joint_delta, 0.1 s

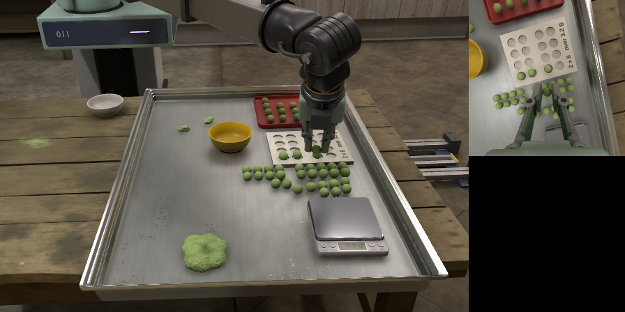R joints -36 88 200 193 16 -103 -130, 661 516 68, -36 8 -93, 21 98 0, 17. Torso joints 253. Camera 1375 340 494, -85 3 -53, 4 100 -2

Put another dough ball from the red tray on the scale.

R517501537537474474403498
